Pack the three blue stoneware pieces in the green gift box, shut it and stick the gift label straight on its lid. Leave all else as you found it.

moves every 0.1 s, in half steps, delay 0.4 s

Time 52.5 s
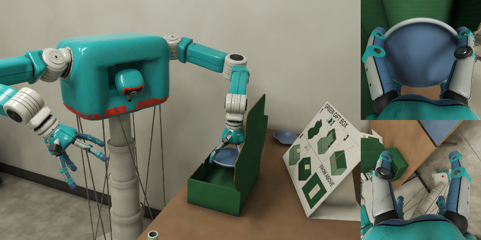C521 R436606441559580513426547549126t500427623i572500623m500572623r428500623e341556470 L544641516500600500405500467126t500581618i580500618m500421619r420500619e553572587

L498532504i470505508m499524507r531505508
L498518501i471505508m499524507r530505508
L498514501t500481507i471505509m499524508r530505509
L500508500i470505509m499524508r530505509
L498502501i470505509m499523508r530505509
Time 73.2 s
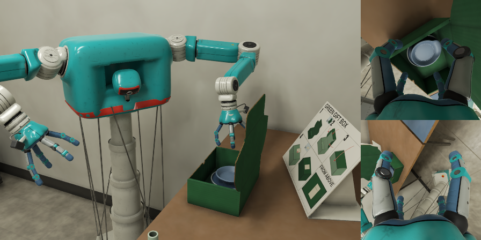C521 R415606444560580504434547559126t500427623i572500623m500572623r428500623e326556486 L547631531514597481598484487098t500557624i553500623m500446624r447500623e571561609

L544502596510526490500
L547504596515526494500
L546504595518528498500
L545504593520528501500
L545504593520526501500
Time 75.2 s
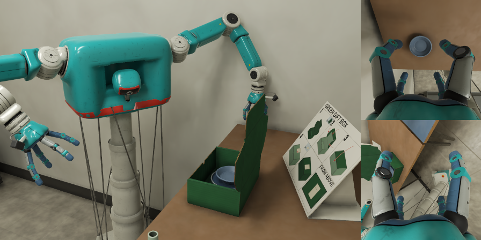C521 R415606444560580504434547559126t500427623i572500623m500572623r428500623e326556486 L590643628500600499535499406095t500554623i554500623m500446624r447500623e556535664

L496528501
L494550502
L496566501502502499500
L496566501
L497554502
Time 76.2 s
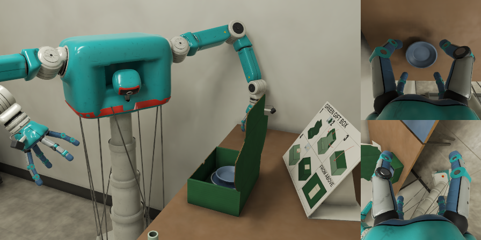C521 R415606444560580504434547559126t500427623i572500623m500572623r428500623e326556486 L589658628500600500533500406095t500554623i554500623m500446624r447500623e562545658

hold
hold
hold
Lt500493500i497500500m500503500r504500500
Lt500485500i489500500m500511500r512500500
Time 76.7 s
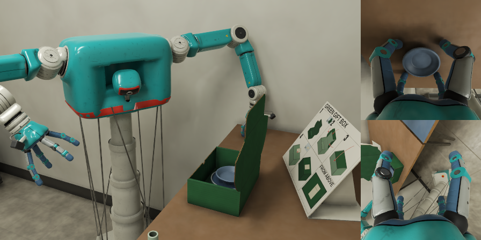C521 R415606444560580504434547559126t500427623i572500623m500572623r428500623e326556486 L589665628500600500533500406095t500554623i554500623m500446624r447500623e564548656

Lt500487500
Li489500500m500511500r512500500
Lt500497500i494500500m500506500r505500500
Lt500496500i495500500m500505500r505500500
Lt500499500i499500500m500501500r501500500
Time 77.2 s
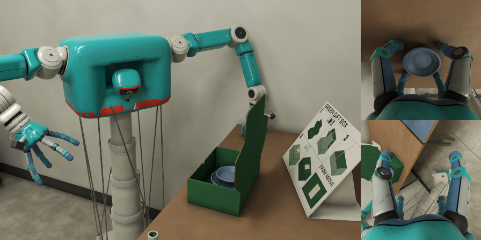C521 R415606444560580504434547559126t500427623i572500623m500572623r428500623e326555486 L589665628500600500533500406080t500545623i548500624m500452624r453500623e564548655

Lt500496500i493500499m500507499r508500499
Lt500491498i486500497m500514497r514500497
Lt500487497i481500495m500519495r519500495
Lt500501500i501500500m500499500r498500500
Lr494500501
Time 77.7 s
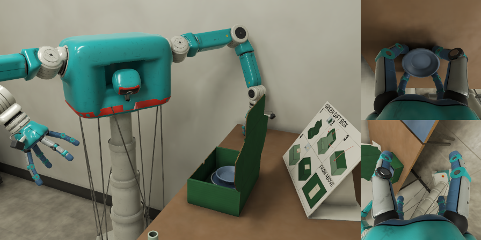C521 R415606444560580504434547559126t500427623i572500623m500572623r428500623e326555486 L589665628500600500533500406065t500539623i540500624m500460624r461500623e564548655

Lt500505501i504500501m500495501r493500501
Lr496500501
Lt500500501m500499500r499500500
Lt500504500i505500500m500496500r495500500
Lt500512500i513500500m500488500r487500500
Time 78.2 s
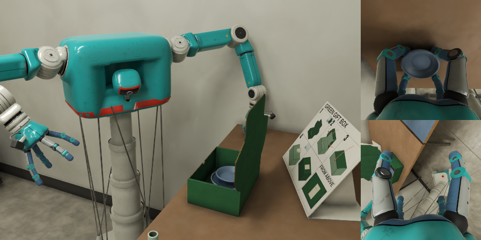C521 R415606444560580504434547559126t500427623i572500623m500572623r428500623e326555486 L589666628500600500533500406059t500536623i536500623m500464623r465500623e564548655

Lt500516500i516500500m500484500r484500500
hold
hold
hold
L500494500m500499500
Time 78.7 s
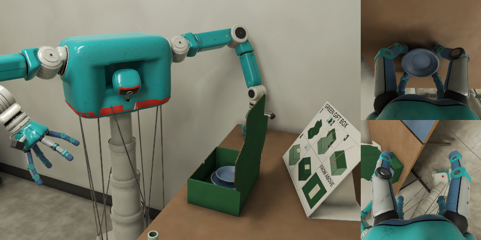C521 R415606444560580504434547559126t500427623i572500623m500572623r428500623e326555486 L589665628500600500533500406069t500541623i541500623m500459623r459500623e564548655

L498474501500500493500
L497450502501500487500
L494430502
L494420502
L495424503499500506500
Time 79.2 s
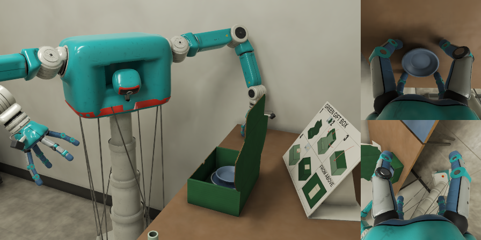C521 R415606444560580504434547559126t500427623i572500623m500572623r428500623e326555486 L589665628500600500533500406094t500554623i553500623m500446623r446500623e564548656

L497438502498500511500
L498464501498500511500
L500486500
hold
hold
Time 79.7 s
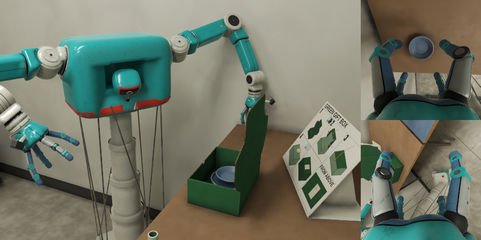C521 R415606444560580504434547559126t500427623i572500623m500572623r428500623e326555486 L588646629503600501534499406094t500554623i553500623m500446623r446500623e557536663

L501512502
L501528502
L502550499502498499500
L506564498
L504562499
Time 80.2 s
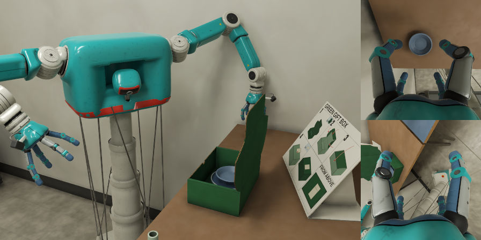C521 R415606444560580504434547559126t500427623i572500623m500572623r428500623e326555486 L588644629500600500534500406094t500554623i553500623m500446623r446500623e555534664

L501550502
L498538501
L498528501
L500520500
L501512502
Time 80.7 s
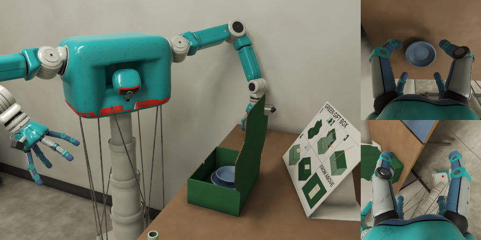C521 R415606444560580504434547559126t500427623i572500623m500572623r428500623e326555486 L589659629500600501534501406094t500554623i553500623m500446623r446500623e561543659

hold
hold
hold
hold
hold
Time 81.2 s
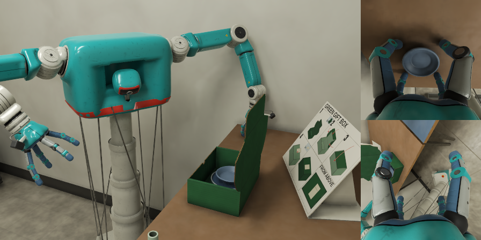C521 R415606444560580504434547559126t500427623i572500623m500572623r428500623e326555486 L589665629500600500534500406094t500554623i553500623m500446623r446500623e564548656

hold
L500496500
hold
L500498500
hold
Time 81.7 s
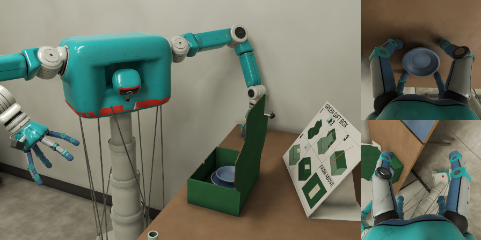C521 R415606444560580504434547559126t500427623i572500623m500572623r428500623e326555486 L589665629500600500534500406094t500554623i553500623m500446623r446500623e564548656

Lt500495500i496500500m500504500r504500500
Lt500487500i488500500m500512500r512500500
Li488500500r512500500
Li488500500m500512500r512500500
Li495500500m500505500r505500500
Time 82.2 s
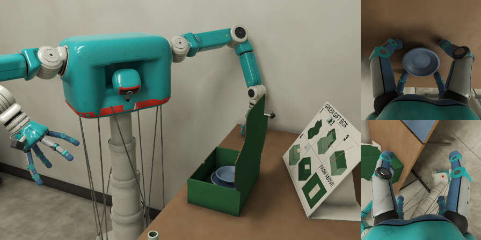C521 R415606444560580504434547559126t500427623i572500623m500572623r428500623e326555486 L589665629500600500534500406094t500554623i553500623m500446623r446500623e564548656

Lt500496500i495500500m500505500r505500500
Lt500499500i498500500m500502500r502500500
Lt500494499i491500499m500509499r509500499
Lt500498499i497500499m500503499r503500499
Lt500492498i491500498m500509498r509500498
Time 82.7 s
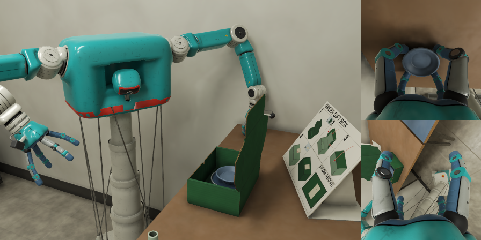C521 R415606444560580504434547559126t500427623i572500623m500572623r428500623e326555486 L589665629500600500534500406068t500541623i540500623m500460623r460500623e564548656

Lt500499500i501500500m500499500r499500500
Lr499500501
Li502500501r498500501
hold
hold
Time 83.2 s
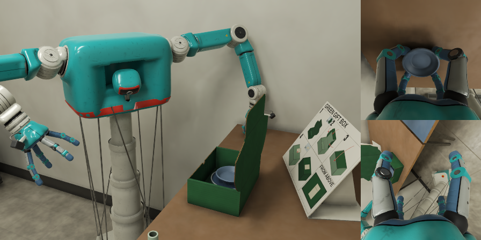C521 R415606444560580504434547559126t500427623i572500623m500572623r428500623e326555486 L589665629500600500534500406059t500536622i535500623m500464623r465500622e564548656

Li499500500
L500492500r501500500
L500482500t500499501
L497470495m500501501
L494458487500496500500
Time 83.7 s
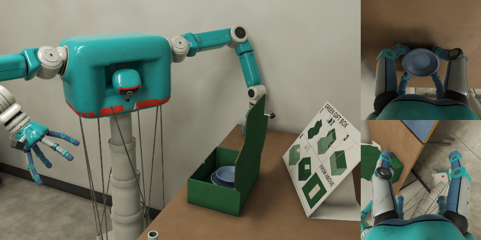C521 R415606444560580504434547559126t500427623i572500623m500572623r428500623e326555486 L589665629500600500534500406061t500537623i538500623m500462623r463500623e564548656

L490454468500488500500m500502500
L479460441500480500500
L473468422500474500500t500500499
L472470413500472500500
L469472409500470500500
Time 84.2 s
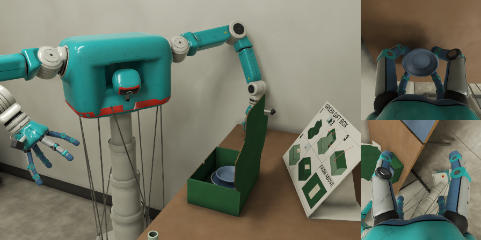C521 R415606444560580504434547559126t500427623i572500623m500572623r428500623e326555486 L588658627500600500537500407061t500537624i537500623m500462624r463500623e562544658

L468472411502470499500e517506464
L465474410502470499500m500502500
L465474410500472500500
L464476413500472500500t500499500m500502499
L464474413500472500500
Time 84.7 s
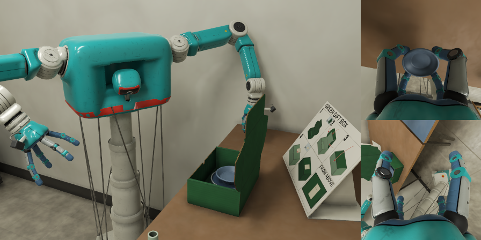C521 R415606444560580504434547559126t500427623i572500623m500572623r428500623e326555486 L581650604500600500559500419061t500537623i537500623m500463624r463500623e564544655

L462474412500472500500
L462476412500472500500
L463476411502472499500
L463476411502472499500
L463476411500472500500e506508423
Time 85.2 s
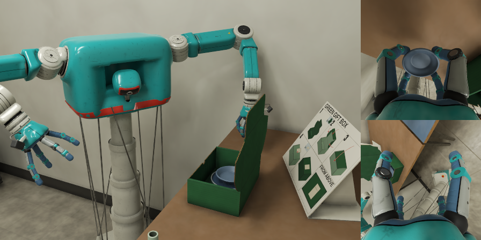C521 R415606444560580504434547559126t500427623i572500623m500572623r428500623e326556486 L572643580500600500578500437061t500537623i537500623m500463623r463500623e569547642

L463476411499470498500
L463480411499470498500
L464484408500468500500t500498500
L464486408500466500500t500498499
L460490411500468500500
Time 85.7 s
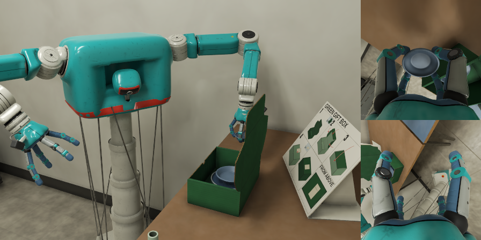C521 R415606444560580504434547559126t500427623i572500623m500572623r428500623e326555486 L562637556500600500592500460061t500537623i537500623m500463623r463500623e572552623

L457494413500470500500
L456496411499472498500t500499500
L456498411499472498500m500502500
L454498412502472499500
L454496412500472500500
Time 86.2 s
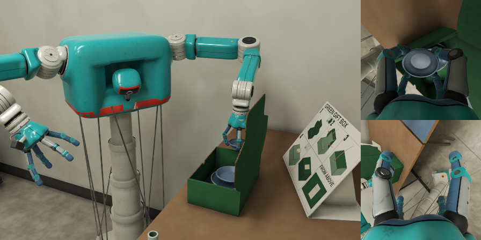C521 R415606444560580504434546559126t500427623i572500623m500572623r428500623e326555486 L553634533500600500599500486060t500536623i537500623m500463623r463500623e569556600

L456498411499472498500
L459498419499474498500
L462496427499478498500
L470496443500482500500
L479496463500488500500
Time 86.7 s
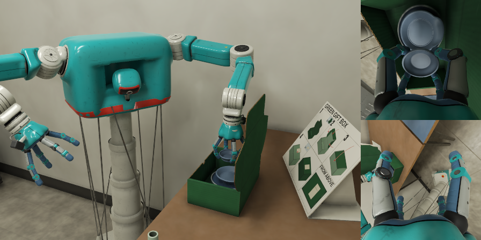C521 R415606444560580504434547559126t500427623i572500623m500572623r428500623e326555486 L541634509500600501599500513060t500536623i537500623m500463623r463500623e558561577

L490498482t500500501
L497498495497498499500
hold
Lt500499500
hold
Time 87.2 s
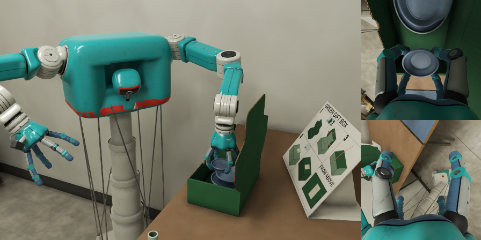C521 R415606444560580504434547559126t500427623i572500623m500572623r428500623e326555486 L532634491500600501595500532060t500536623i537500623m500463623r463500623e544564561

L499506503t500499499
L499524503
L499542503
L499556503
L499564503t500499500
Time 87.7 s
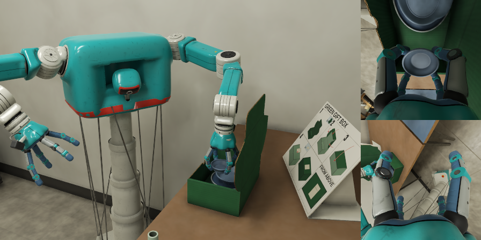C521 R415606444560580504434547559126t500427623i572500623m500572623r428500623e326555486 L532634490500600500594500533061t500537624i537500623m500463623r463500623e543564561

L499566503
L499564503
L498558501
L498544501
L498530501
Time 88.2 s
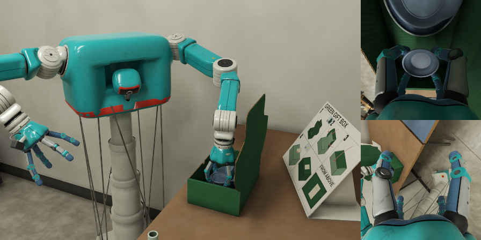C521 R415606444560580504434547559126t500427623i572500623m500572623r428500623e326555486 L532647491500600500594500533060t500537623i537500623m500463623r463500623e540571560

L498520501
L499514503
L498510501
L500506500
L499506503t500499500m500501500r499500500
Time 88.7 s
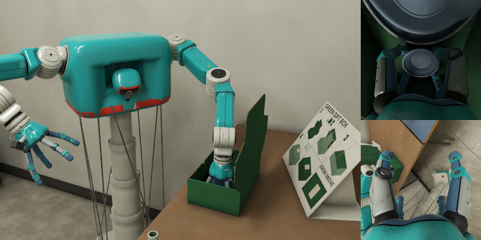C521 R415606444560580504434547559126t500427623i572500623m500572623r428500623e326555486 L532662491500600500595500533060t500537623i537500623m500463623r463500623e534581558

Lm500499500r498500501
hold
Lr497500501
hold
L500498500500500500500
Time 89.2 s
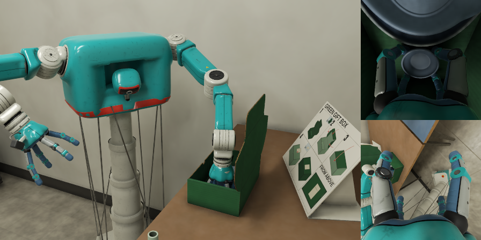C521 R415606444560580504434547559126t500427623i572500623m500572623r428500623e326555486 L532664490501600499595500532059t500537623i537500623m500464623r465500622e532582558

Lr496500502
hold
Lt500501500
L498498501500500500500r495500501
hold
Lr494500501
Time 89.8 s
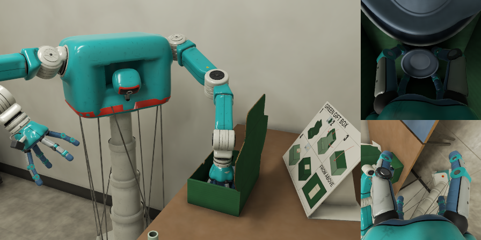C521 R415606444560580504434547559126t500427623i572500623m500572623r428500623e326555486 L532663490501600499595499532060t500536623i537500623m500463623r465500623e532582558

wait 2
L501498502t500508500i508500500m500492500r485500500
Lt500512500i512500500m500488500r479500500
Lr478500499
Lr483500499
Lr490500498
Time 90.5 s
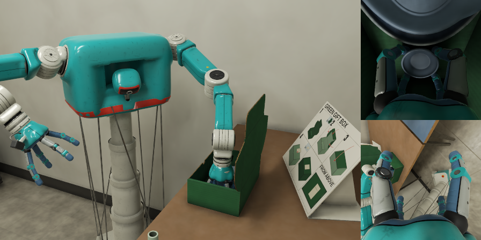C521 R415606444560580504434547559126t500427623i572500623m500572623r428500623e326555486 L532663490501600499595499532061t500537623i537500623m500463623r464500623e532582558

Lr496500499
L498494504r504500500
L496488505501500502500r509500501
L499470506r510500501
L499444503501500502500
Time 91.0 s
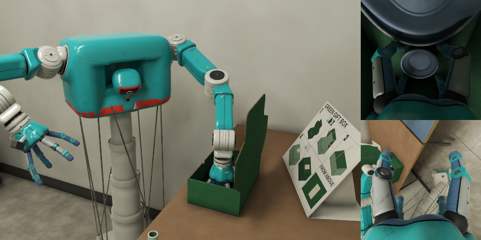C521 R415606444560580504434547559126t500427623i572500623m500572623r428500623e326555486 L532664490501600499595499532084t500549623i548500623m500452623r440500622e532582558

L501422502r504500500
L498404501
L498406501
L500416500
L498436501
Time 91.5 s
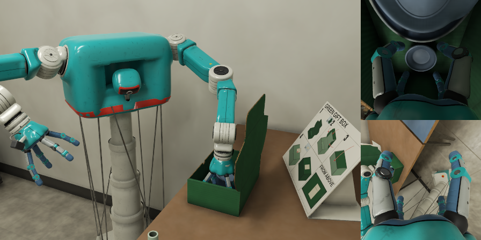C521 R415606444560580504434546559126t500427623i572500623m500572623r428500623e326555486 L532658491500600500595500532084t500549623i548500623m500452623r449500623e536578559

L498458501
L499476503
hold
hold
hold
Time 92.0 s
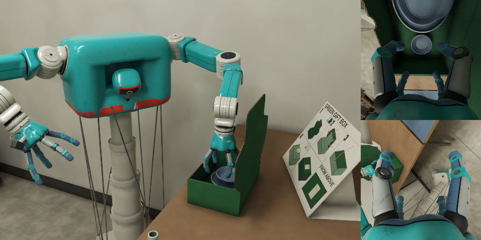C521 R415606444560580504434547559126t500427623i572500623m500572623r428500623e326555486 L532636490500600500595500533084t500549623i548500623m500452623r451500623e543565561

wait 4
L494484502498504497500
L487466499495508493500
L481438496492512491500
L474418494489518488500
L468404493487522485500
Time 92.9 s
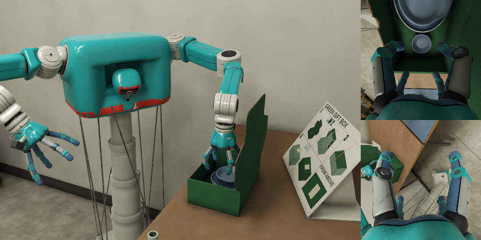C521 R415606444560580504434547559126t500427623i572500623m500572623r428500623e326555486 L532633491500600500595500533084t500549623i548500623m500452623r451500623e544563561

L465400492485524486500
L465396492485524486500
L464396493484524484500
L465400492484524484500
L465400492485524486500
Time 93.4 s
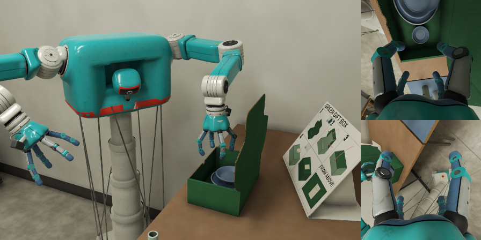C521 R415606444560580504434547559126t500427623i572500623m500572623r428500623e326555486 L526617489509599491598493520084t500549623i548500623m500452623r451500623e546552562

L465396492485524486500
L465398492484522484500
L465398492484524484500
L465398492485524486500
L467398494485524486500
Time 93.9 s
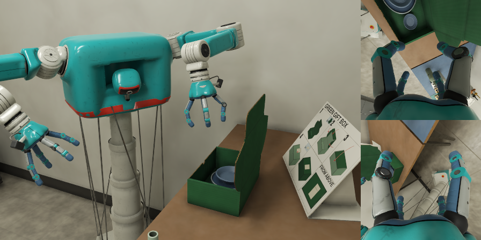C521 R415606444560580504434547559126t500427623i572500623m500572623r428500623e326555486 L517589486519595474598480499084t500549623i548500623m500452623r451500623e544536563

L467400494484522484500
L471410493487520485500
L474424494489518488500
L482446495493512493500
L489466498495508496500
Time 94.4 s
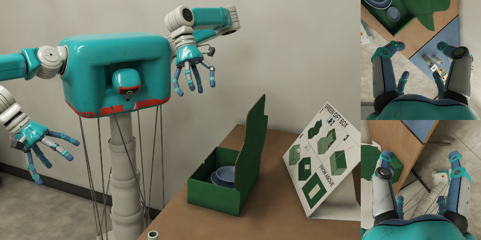C521 R415606444560580504434547559126t500427623i572500623m500572623r428500623e326555486 L508562483524587456592465482084t500549623i548500623m500452623r451500623e539522565

L494484502
hold
hold
hold
B500500503
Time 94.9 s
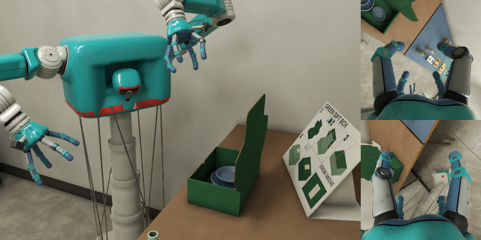C521 R415606444560580504434547559126t500427623i572500623m500572623r428500623e326555486 L502544482526580446585454473084t500549623i548500623m500452623r451500623e535514566

B501500513
B503500528
L502498503 B504501543
R504498499 B505502554
B506503562
R503498501 B507505567
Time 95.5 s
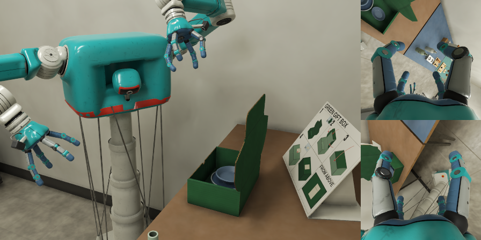C521 R417606444560580505433547558126t500427623i572500623m500572623r428500623e327555485 L503544482526580446585454474084t500549623i548500623m500452623r451500623e535514567

L501498502 B507507568
B507509568
B507512563
B506514554
B504516544
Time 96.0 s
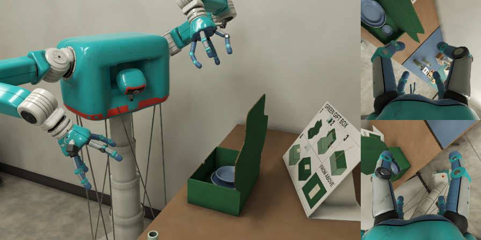C521 R445606441558580516424547545126t500427623i572500623m500572623r428500623e353556461 L522544495536580451588454490084t500549623i548500623m500452623r451500623e538514586

R496498501 L497496499 B502518535
B501520525
L496496501 B499522514
hold
hold
